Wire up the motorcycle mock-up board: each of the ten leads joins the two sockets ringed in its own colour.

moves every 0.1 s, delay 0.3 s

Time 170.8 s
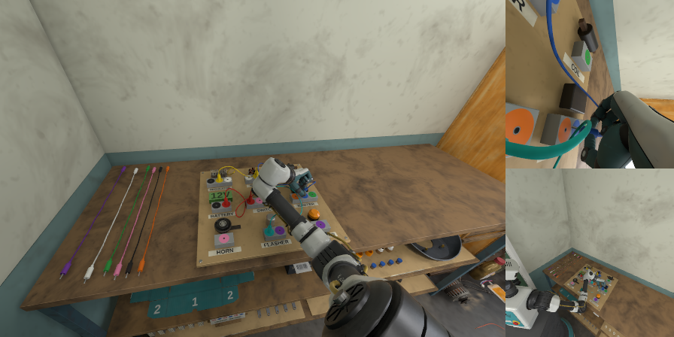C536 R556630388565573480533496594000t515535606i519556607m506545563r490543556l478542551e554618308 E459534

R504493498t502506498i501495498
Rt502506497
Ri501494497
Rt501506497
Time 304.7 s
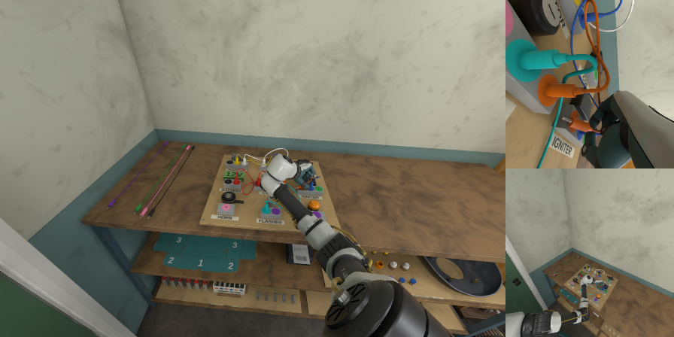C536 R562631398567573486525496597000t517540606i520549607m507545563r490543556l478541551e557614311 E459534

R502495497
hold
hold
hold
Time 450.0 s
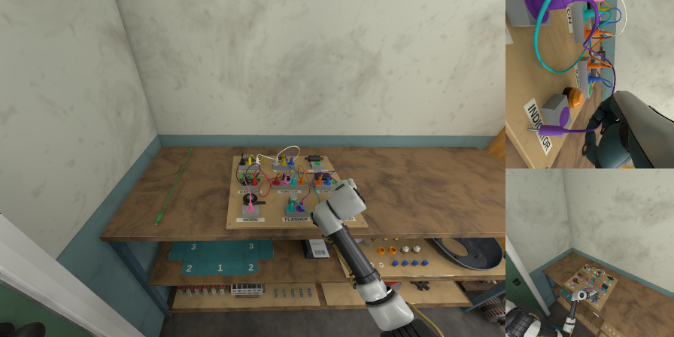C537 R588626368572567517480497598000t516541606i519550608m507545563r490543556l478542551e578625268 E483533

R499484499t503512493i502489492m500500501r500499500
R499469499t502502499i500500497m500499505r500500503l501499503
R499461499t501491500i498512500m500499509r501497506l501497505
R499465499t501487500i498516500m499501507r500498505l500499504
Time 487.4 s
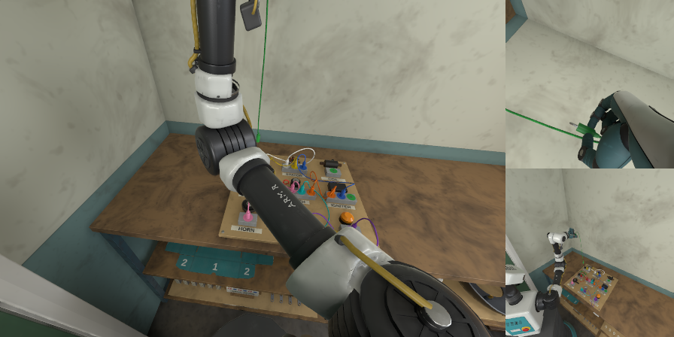C541 R502494378545529584413492549002t519534606i519556608m506545563r490543556l478542551e487553326 E461538

R501498498 B501493475
B502489461
B503485448
B503482438
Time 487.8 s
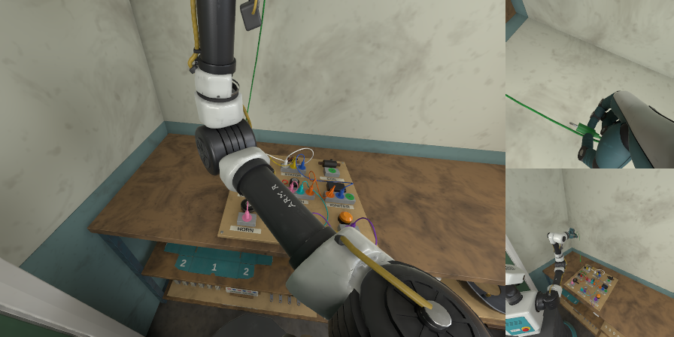C541 R503494378545529584413492549002t519534606i519556608m506545563r490543556l478542551e489553327 E461538

B503480432
B503479429
B503479427
B503479428
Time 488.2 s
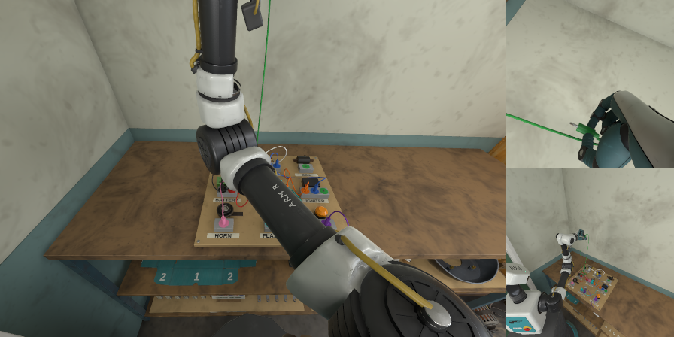C541 R503494379545529584413492549002t519534606i519556608m506545563r490543556l478542551e491553327 E461538

B503481434
B502484443
B502487452
B502490465
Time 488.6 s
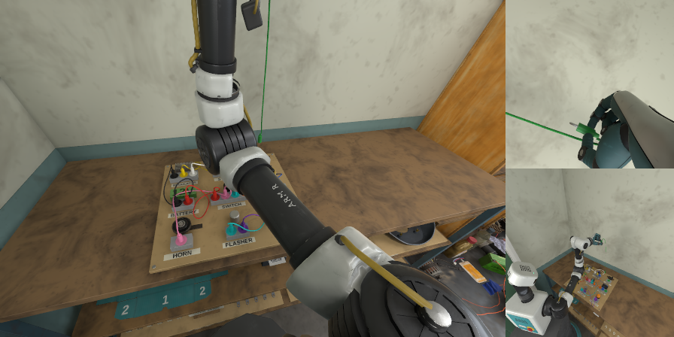C541 R503494378545529584413492549002t519534606i519556608m506545563r490543556l478542551e490553326 E461538

Rt499504497r500501500 B501494480
hold
hold
hold
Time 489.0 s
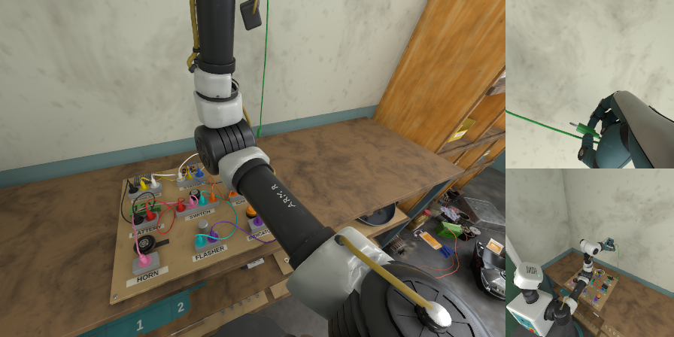C541 R502494378545529584413492549002t519534606i519556608m506545563r490543556l478542551e486553325 E461538

hold
hold
hold
hold
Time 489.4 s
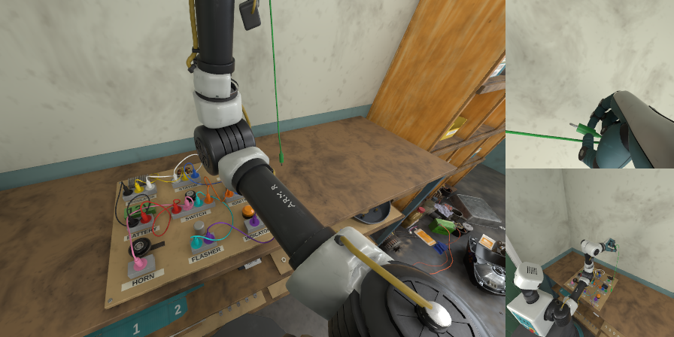C541 R502494378545529584413492549001t518534606i519556608m506545563r490543556l478542551e487553326 E461538

hold
hold
hold
hold
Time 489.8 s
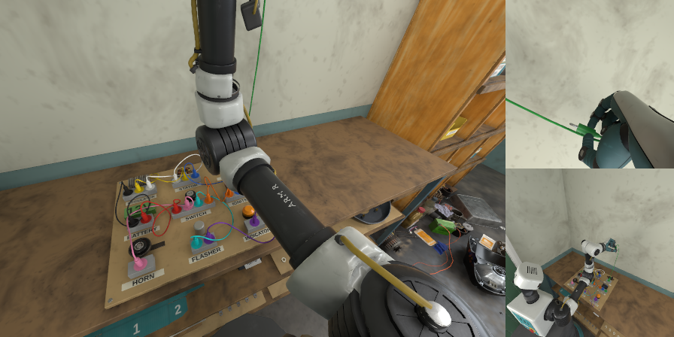C541 R503494378545529584413492549001t518534606i519556608m506545563r490543556l478542551e487553326 E461538

E510500
E535501
E569503
E599504
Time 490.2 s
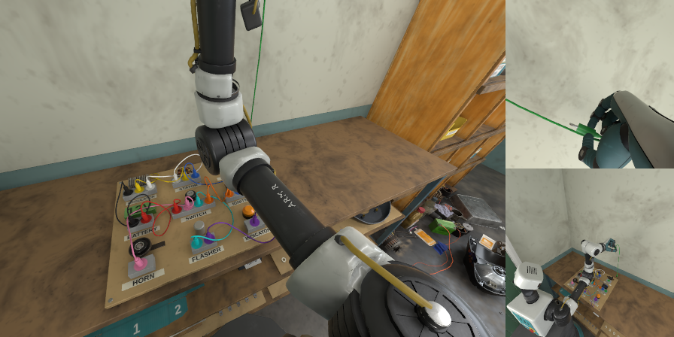C541 R504494378546529584414492550001t518534606i519556608m506545563r490543556l478542551e488553326 E462538

E612505
E607505
E582504
hold
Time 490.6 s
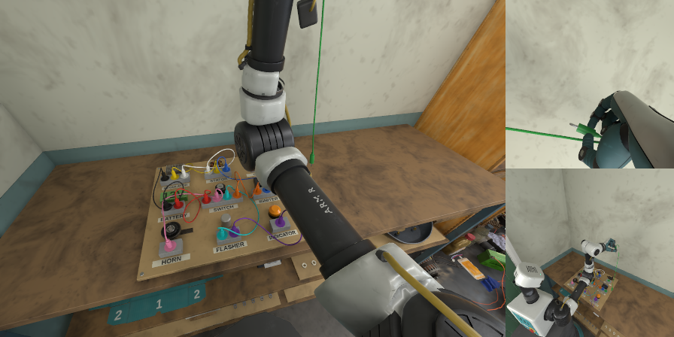C542 R547494371568529568431492572001t518534606i519556608m506545563r490543556l478542551e516553325 E478539

hold
hold
hold
hold
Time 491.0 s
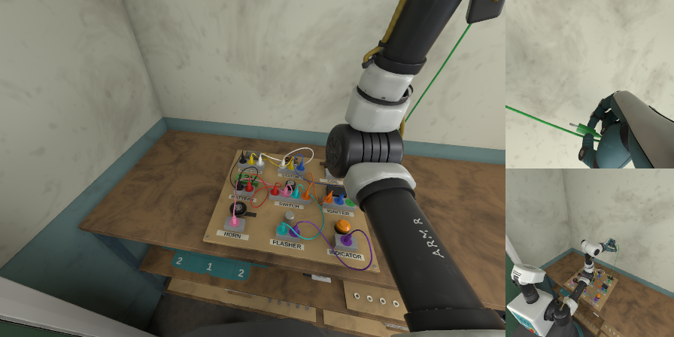C543 R591493347586529541459492591001t518534606i519556608m506545563r490543556l478542551e547552313 E497540

hold
hold
hold
hold
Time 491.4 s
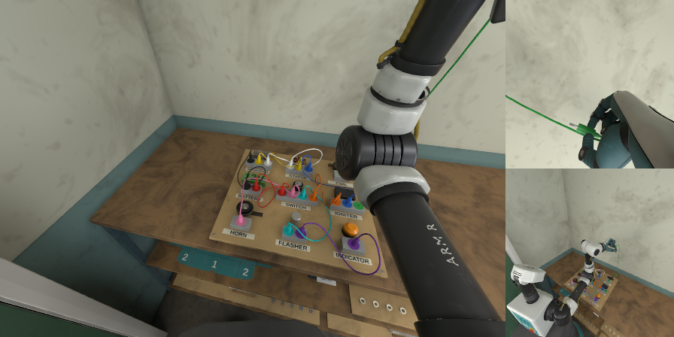C543 R593493345587529540460492591001t518534606i519556608m506545563r490543556l478542551e548552313 E498540

hold
hold
hold
R515513504498503498500
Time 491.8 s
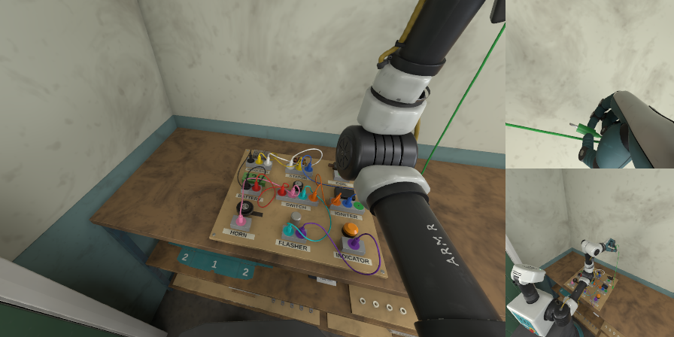C543 R593493345587529540460492591001t518534606i519556608m506545563r490543556l478542551e548552313 E498540

R533528510496507496500
R542536513495509495500
R541537511495509495500
R538537507495508495500
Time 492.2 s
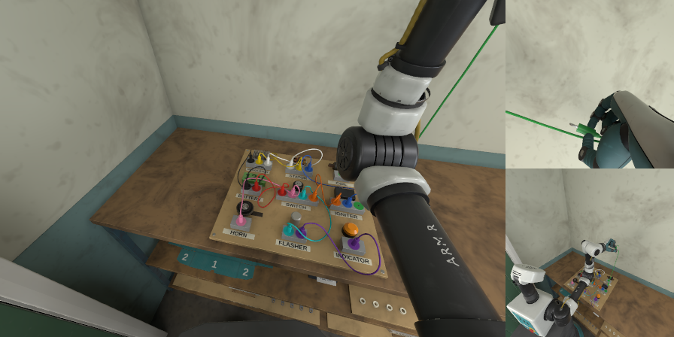C543 R597497347588529537463494593001t518534606i519556608m506545563r490543556l478542551e555559312 E498540

R536536504495507494500
R536537502495508495500
R536540501495508495500
R535540499495507496500
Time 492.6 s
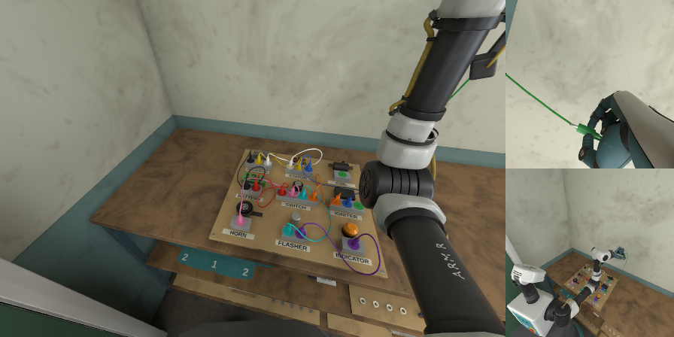C543 R615514351594524523475504597001t518534606i519556608m506545563r490543556l478542551e569575306 E498540

R535541497494507497500
R533542493494507497500
R531544491493507498500
R528545489493507498500
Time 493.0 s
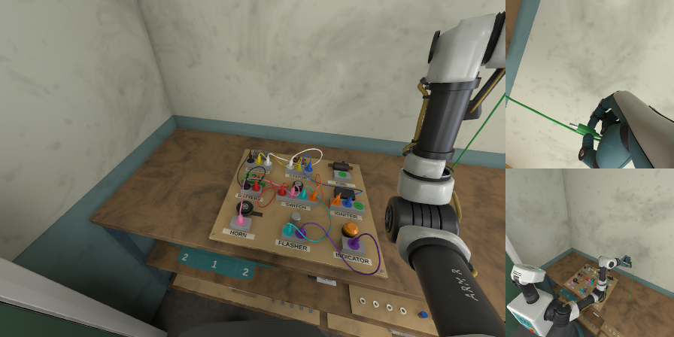C543 R633534351598519509488514598001t518534606i519556608m506545563r490543556l478542551e583588293 E498540

R526545487493507499500t500505497i501492496
R523547485493507500500t500504497i501493496
R520548483493508501500t500505497i501492496
R515549481493507501500t500504498i501493497
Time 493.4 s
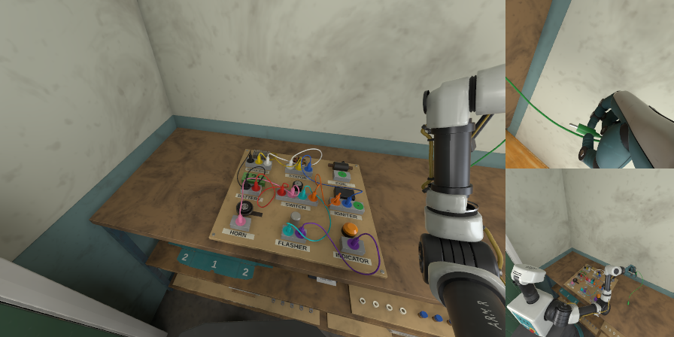C543 R644551347599517499497523597001t518534606i519556608m506545563r490543556l478542551e595597277 E498540

R511548480494507501500t500505497i501493496
R506548479494506502500
R502548479494505504500t501506496i502491495
R495548479495504506500t501508495i502490494
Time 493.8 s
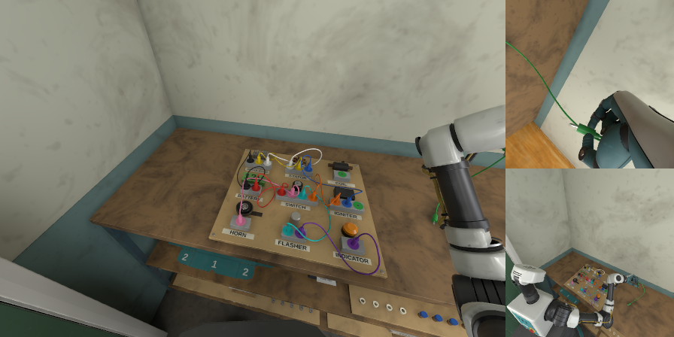C543 R653573339598517487507533594002t518534606i518556608m506545563r490543556l478542551e603601260 E498540

R487546482497503507500t501506496i502491495
R473539491500499509500t500504498i501493497m500501499
R461531500504494511500
R452520509507491512500
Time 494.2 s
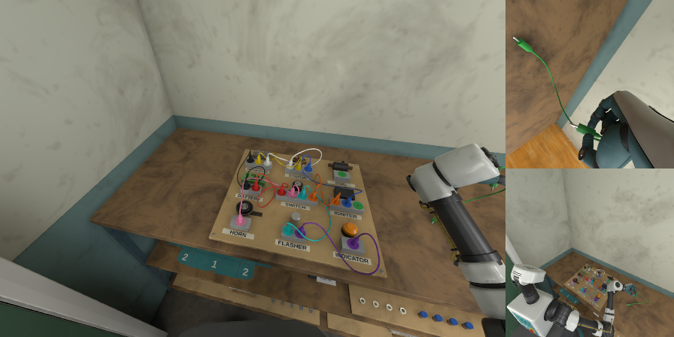C543 R653594330595522478511541591001t518534606i519556608m506545563r490543556l478542551e606604248 E498540

R450512514509489513500t500505497i502492496
R450505516510488513500t500504497i502493496
R451502516510488512500t500506496i502492495
R451501516510488512500t500507495i501490494
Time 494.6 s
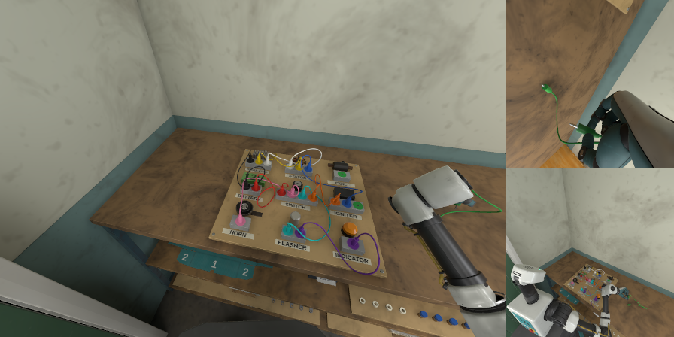C543 R636607332592538489496535593002t518534606i518556608m506546562r490543556l478542551e600612245 E498540

R451501515510488512500t500506496i500492495
R451501514510488512500t500504497i500493496
R452502513509488513500
R453505511508489513500
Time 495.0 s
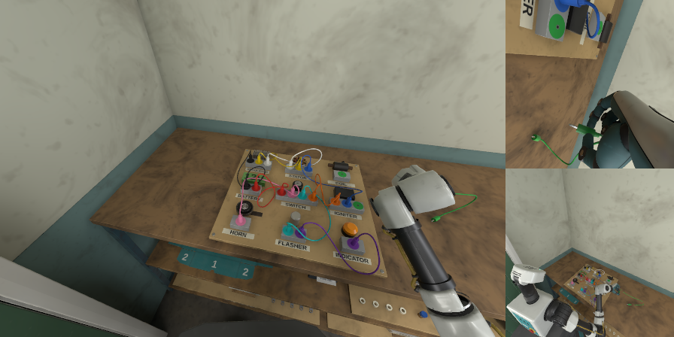C543 R615610340584553512475519595002t518534606i519556608m506546562r490543556l478542551e590620247 E498540

R459509508507490512500
R475517504504494507500
R490523501
R498522500
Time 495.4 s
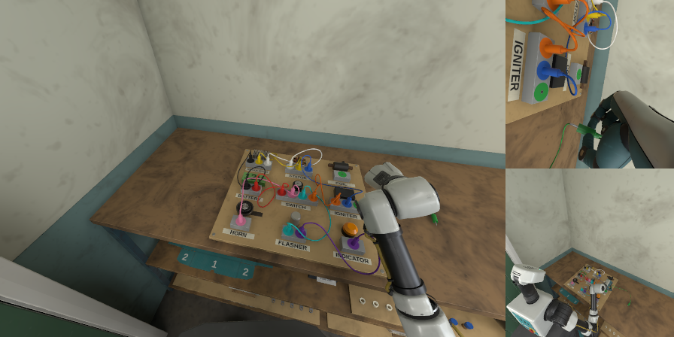C543 R595612346569565532458500591002t518534606i519556608m506546562r490543556l478542551e578627247 E498540

R500514499
R499507499t500505497i502492496
hold
hold
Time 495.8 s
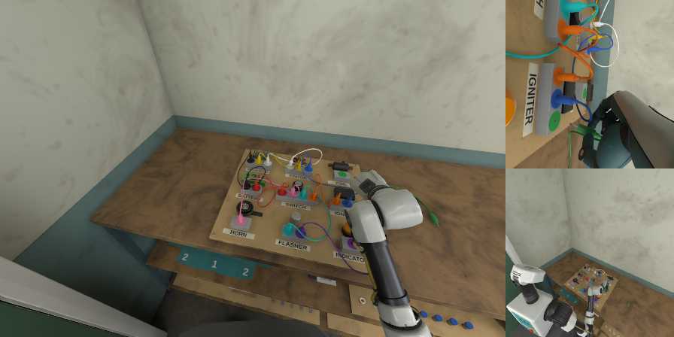C543 R591621347565567536454497589002t518534606i519556608m506546562r490543556l478542551e574630242 E498540

hold
hold
hold
R500498501
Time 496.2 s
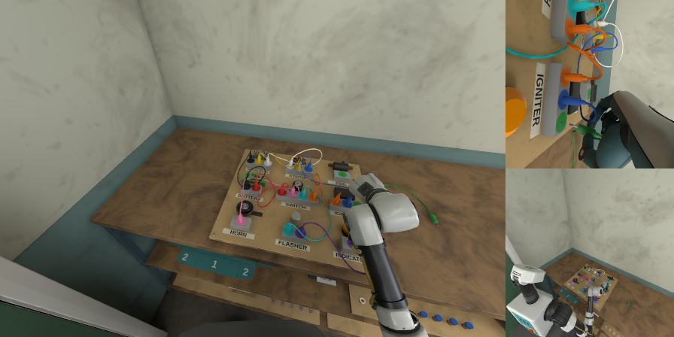C543 R591623347565567536454497589002t518534606i520556608m506546562r490543556l478542551e574630242 E498540

hold
hold
hold
R499504500501500500500
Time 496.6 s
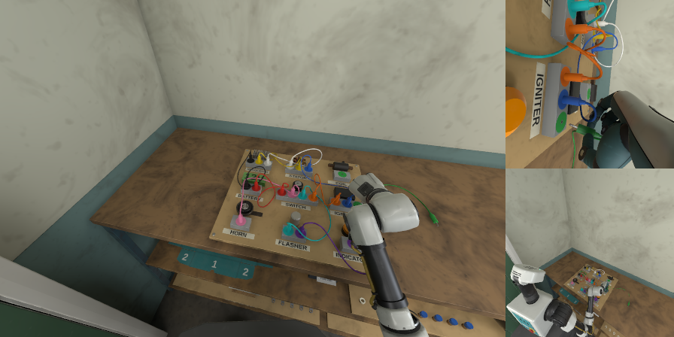C543 R591623347565567536454497589002t518534606i520556608m506546562r490543556l478542551e574630242 E498540

R499508500
R498508499
R498505499
R498503499
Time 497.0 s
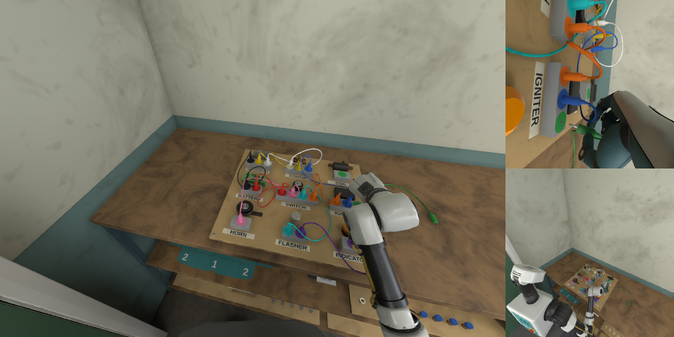C543 R591624348565567536454496589002t518534606i520556608m506546562r490543556l478542551e574630241 E498540

hold
R498499498
R498499498
R498499498
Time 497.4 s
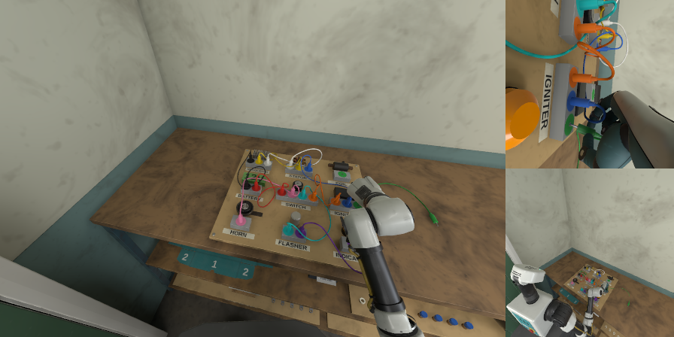C543 R591627347565567536454496589002t518534606i520556608m506546562r490543556l478542551e573631240 E498540

R497499497
R496499497
R495500497t500506497i500491496
R494500497t501508496i501490495
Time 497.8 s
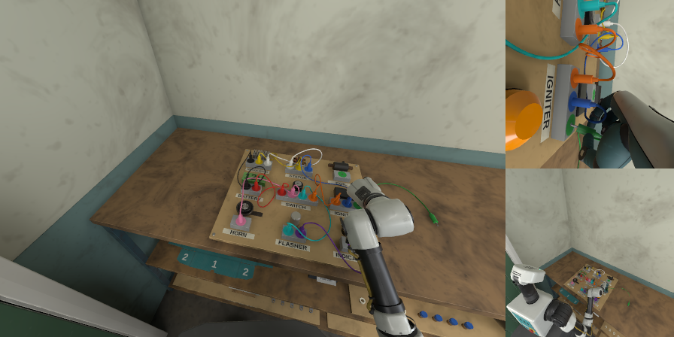C543 R590627347565567537454496589002t518534606i520556608m506546562r490543556l478542551e572631239 E498540

R494500497t501509496i502488494
R494501497t501511494i502487492
R494502497t501513493i502485491
R496501498t502514492i503484490
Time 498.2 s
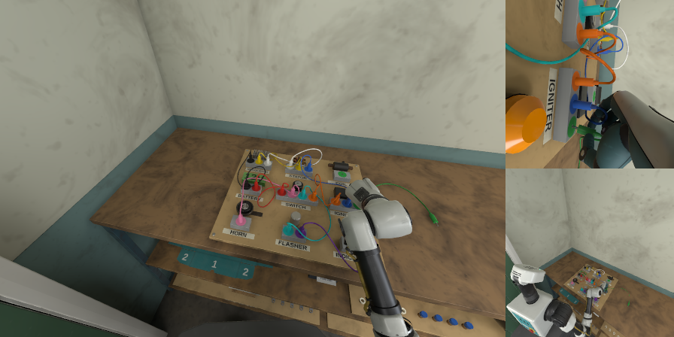C543 R588627346565566537454496589002t518534606i519556609m506546562r490543556l478542551e570632239 E498540

hold
hold
Rt502512493i503485491
Rt502510495i503487493
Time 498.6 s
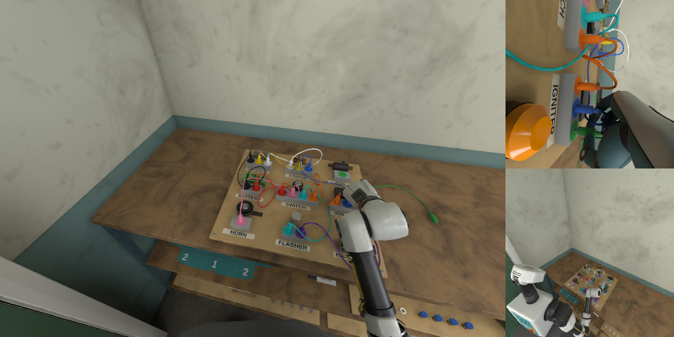C543 R587628345565567536454496589002t516534606i518556609m506546562r490543556l478542551e568633239 E498540

Rt502513493i503485491
R499499500t502514493i503484490
R499502500
R499506499t503516491i504483488
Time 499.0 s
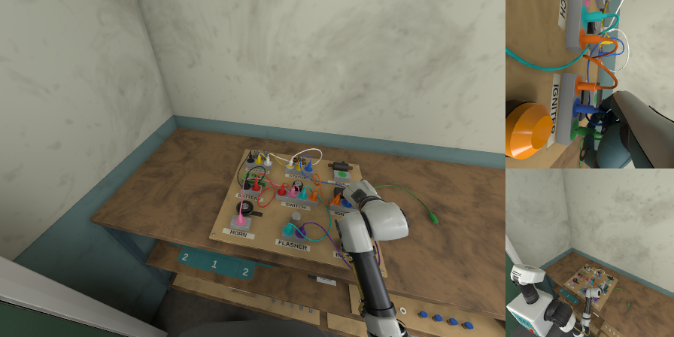C543 R587628345565567536454496589002t517534606i518556609m506546562r490543556l478542551e568633239 E498540

R499509499t503519489i503480486
R500511499t504521487i505478484
R501512499t505524485i506476481
R502511499t505526482i506474478
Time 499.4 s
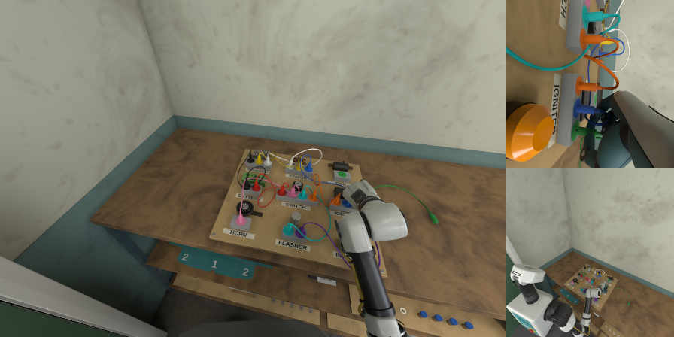C543 R587629345565566537454495589002t516534606i518556609m506546562r490543556l478542551e567633238 E498540

R501513500t506528480i507472476
R499514501
R499514500
R499514499
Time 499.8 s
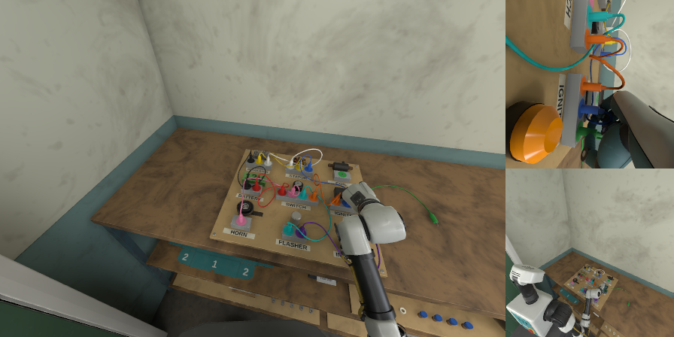C543 R588630346565566538454494589001t515535606i518556609m506546562r490543556l478542551e568633237 E498540

R500514500
hold
R500513501
hold
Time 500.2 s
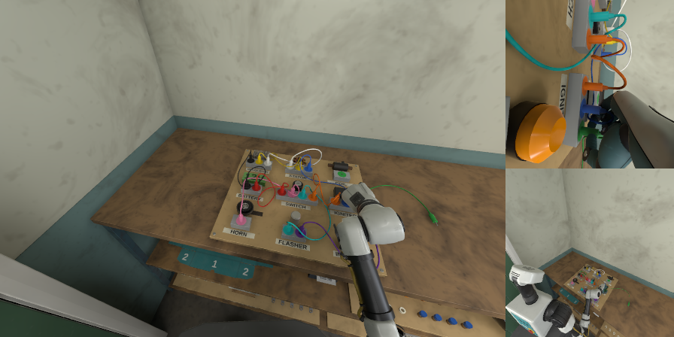C543 R588630346565566538454494589000t513536605i518557610m506546562r490543556l478542551e568633237 E498540

hold
R500507501
R499501501
R499497501
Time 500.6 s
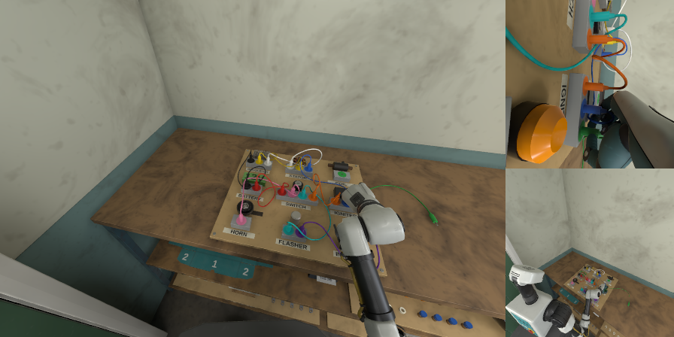C543 R588631346565566538454494589000t513536605i518557610m506546562r490543556l478542551e568633238 E498540

R499495501
R499497501
R499501500t507525483i507472478
R498502500t507527480i507471475
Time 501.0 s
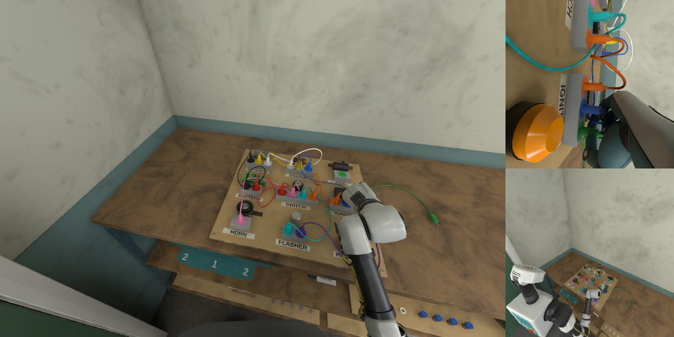C543 R587630345565567536454496589000t514536606i518557610m506546562r490543556l478542551e568633237 E498540

hold
hold
R499501500t507524484i507474478m500499501
Rt505510494i503489490m500499505r500500503l501498502
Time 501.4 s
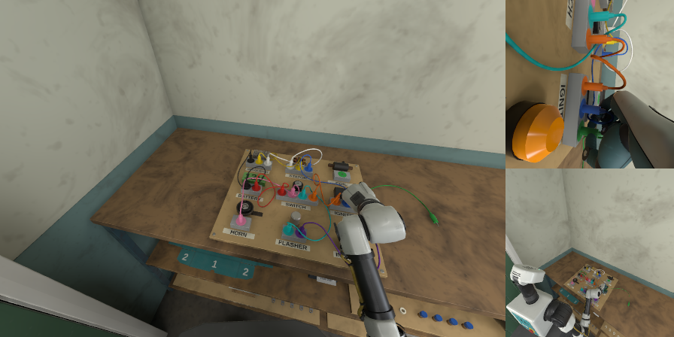C543 R587630345565566537454496589000t514536606i518557610m506546562r490543556l478542551e567633238 E498540

R498500500t502491500i499510497m500497508r500496506l500499504
R497498499t501485502i497518498m500499507r500496507l500498505
R494493497t500483503i496520500m500500506r500498507
R491485496t501489502i498511501m500501505r500501505l500500502
R488476494t501496499i500502500r500500502l501500502
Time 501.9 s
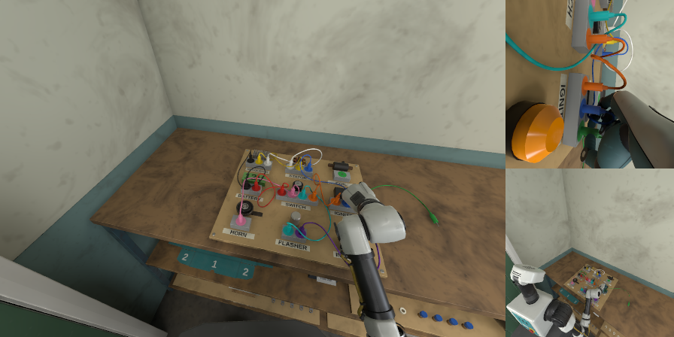C543 R587630345565567536454496589017t516525607i517570607m506543570r490539563l478539556e567633237 E498540

R486469493m500500502r500500501
R487462493l500500502
R490459494l500500502
R493459496
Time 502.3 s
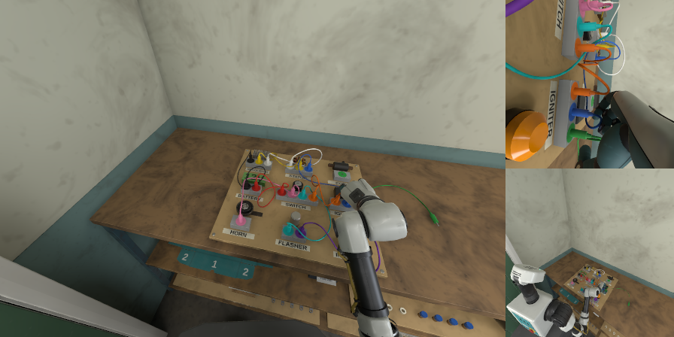C543 R583621343565567537454496589026t517518607i516576608m506544574r490540566l479539558e561634241 E498540

R495463497
R496476498m500500499
hold
hold
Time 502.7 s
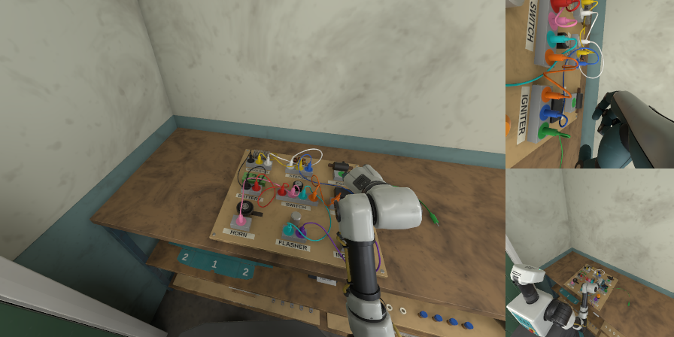C543 R580605341565566537454496589026t517518606i516575607m506543575r490540566l479539560e558632254 E498540

hold
hold
R507503513498498505500t500505500i500495500
R514507525495495509500
R517505524492494511500i500495500
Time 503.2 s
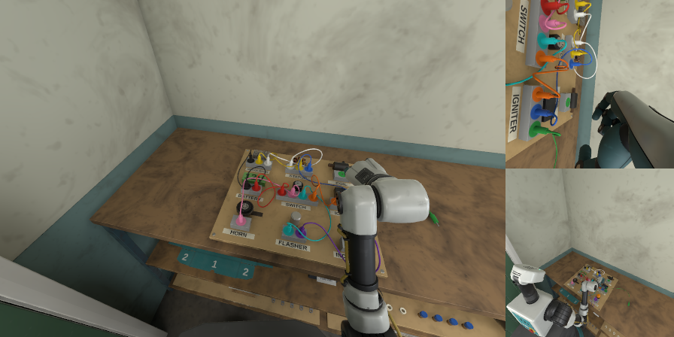C543 R579603341565567536454496589026t517518606i516575607m506543574r490540566l479539560e557632256 E498540

R514500514490494511500i500495500
R510496506488495511500
R507493501486496511500t500502500i500498500
R506490497486496511500t501503500
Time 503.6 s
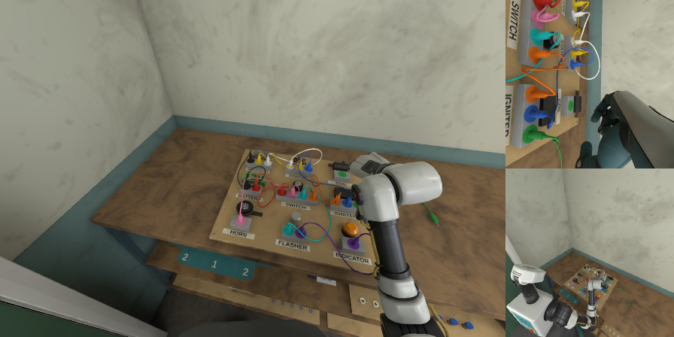C543 R585606349552579533448499586018t517523606i517569608m506543574r490540566l479539560e581622259 E498540

R507489493486496510500t500500499i500498500
R507487488485496510500t500504498i501494498m500500498r500501498l500500498
R506485484485496510500t500501499i500498499m499500500r500500499l501500500
R505482481485495509500t501506499i501496498m500500498r500500498l500500498
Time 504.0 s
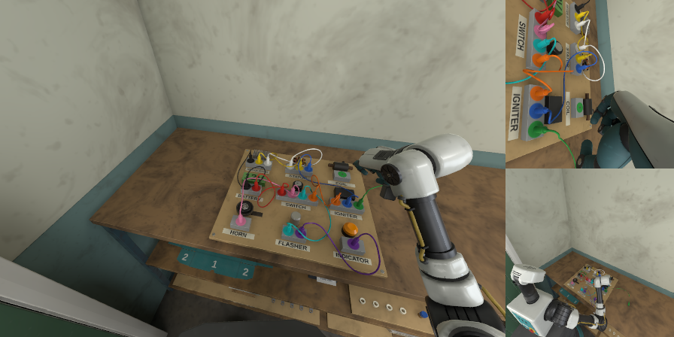C543 R588604348538591518443508582014t517526606i517566608m506543574r490540566l479539560e597608262 E498540

R504483480486495508500t500500501i499503501m500500502r500500501l500500501
R502487486491497505500
R500494494496499502500
hold
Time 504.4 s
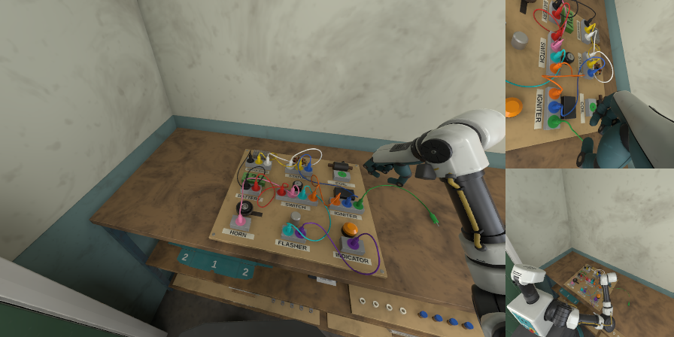C543 R591598340525597499436517575009t517530605i518563606m506543573r490540565l479539558e607595262 E498540

hold
hold
hold
B499499501
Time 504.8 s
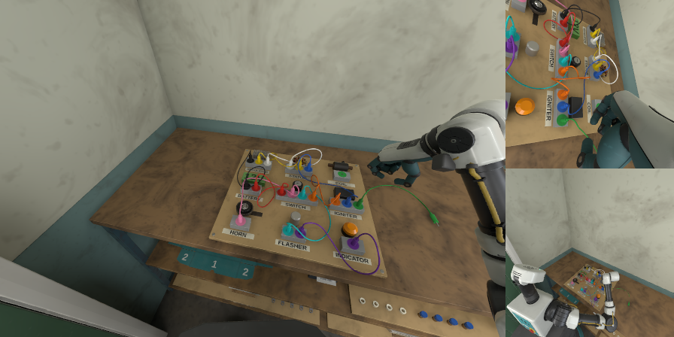C543 R591597338523597496435519574012t517528606i517566607m506543575r490540566l479539560e608593262 E498540

B498497503
B496493506
B494488509
B491484512
B489481516
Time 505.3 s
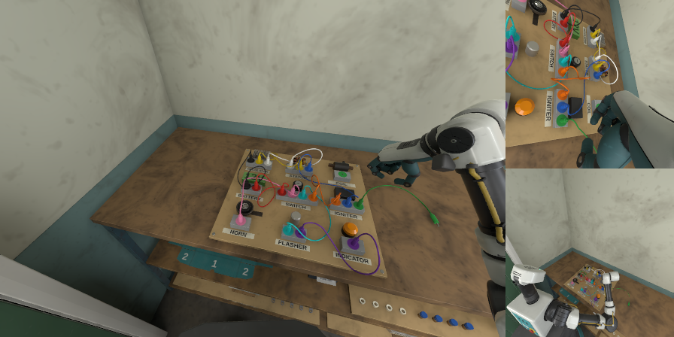C543 R591597338523597496435519574012t517528606i517566607m506543575r490540566l479539560e608593262 E498540

B488478518
B486474521
B484471524
B482468526
